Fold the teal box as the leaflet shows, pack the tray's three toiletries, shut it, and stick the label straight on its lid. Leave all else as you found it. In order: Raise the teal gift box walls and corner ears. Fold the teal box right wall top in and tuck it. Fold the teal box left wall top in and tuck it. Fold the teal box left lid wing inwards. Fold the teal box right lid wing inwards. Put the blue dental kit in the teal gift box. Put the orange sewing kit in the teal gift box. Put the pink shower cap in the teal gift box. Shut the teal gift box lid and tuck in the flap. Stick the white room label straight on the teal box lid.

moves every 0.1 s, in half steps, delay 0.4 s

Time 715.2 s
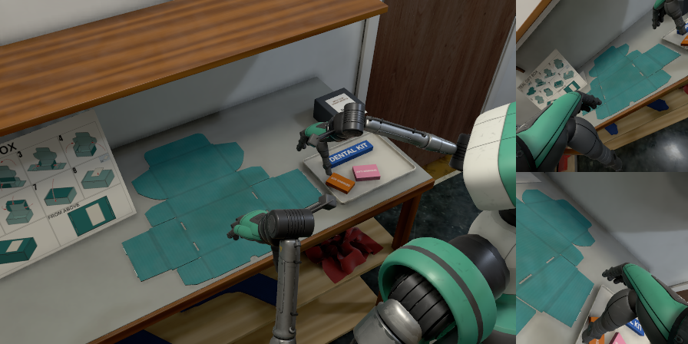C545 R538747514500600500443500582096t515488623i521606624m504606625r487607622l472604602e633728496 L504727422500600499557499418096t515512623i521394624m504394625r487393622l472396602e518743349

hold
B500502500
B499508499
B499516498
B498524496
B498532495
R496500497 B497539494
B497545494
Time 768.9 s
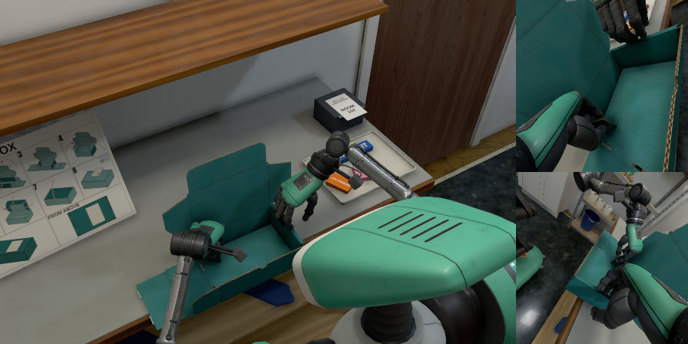C545 R525755467498600499413498451030t515524624i522569626m504570625r488570621l472573609e609738440 L475767450498600509477509403000t510456620i516442624m507454561r490457556l478459551e455750345

L486460445503468471500t503513503i499494501m500501506r500502506l501502505
Rm500499500 L486472436502460464500t503511503i499495501m500503508r500501504l500501504
L484474435502458464500m500501508r500500506l500500502
L488484456502470473500t502503501l500500502
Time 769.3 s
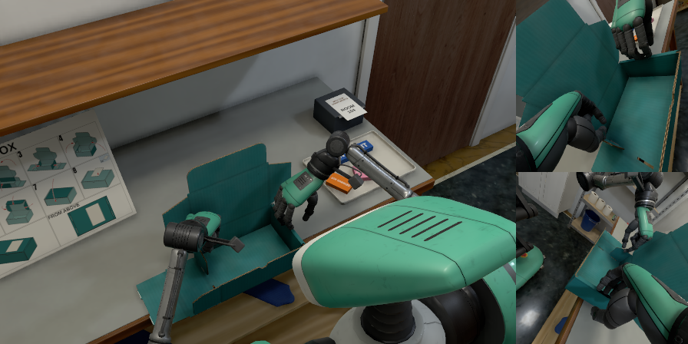C545 R525755467498600499413498451031t515524624i522569626m503571625r488570621l472573609e609738440 L474753445502599511482511402000t511460620i516439624m507454561r490458556l478459551e453748346

Ri499505500 L494496483500486488500t501502501m499499504r500500504
Rm501499500 Ll500500502
Lm500500502l500500502
Rm501499501 Lm500500502
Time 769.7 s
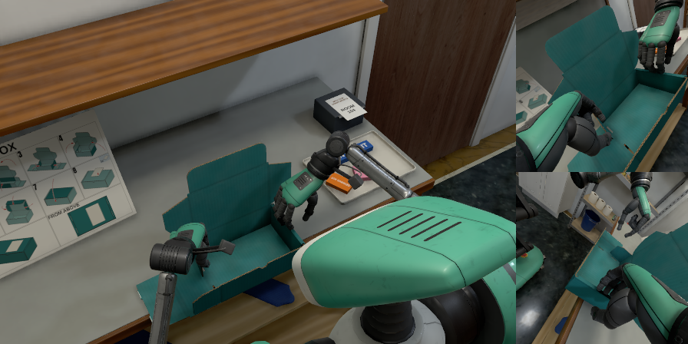C545 R525755467498600499413498451031t515524624i521569626m503571625r488570621l472573609e609738440 L472746432521596517512514402012t514472624i515433625m507457570r490460563l478460556e454752334

Ri500501501
Ri500497500m500504504 Ll501500501
Rm500507505 L502502501
Ri500497500m499509506 L502502501
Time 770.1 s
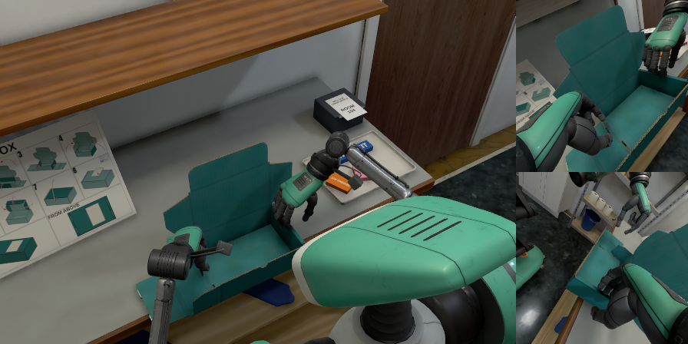C545 R525756467498600500413498451031t515524624i521573625m504568623r488570621l472573609e609738440 L472746431523596517516514402014t515474624i515433625m506456573r490460566l478461558e454753331

Rm499511506
Rm499512507
Rm499513507
Rm499514507 Li500499500
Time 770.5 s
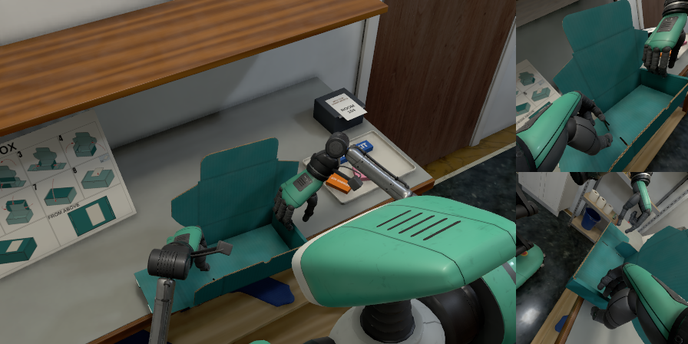C545 R525756467499600500413499451028t515524624i521571626m505563622r488570621l472573609e609738440 L472746431523596517516514402014t515474625i515433625m506456574r490460566l479461559e454753331

Rm499515506 Lt500505501i500493502m500500505r500501502
Lt500517502i501481502m499496522r500502515l501503507
Rm499512505 Lt500529500i503471500m498474543r498485543l500499528
Lt501532498i504474498m497451543r497457553l496474546
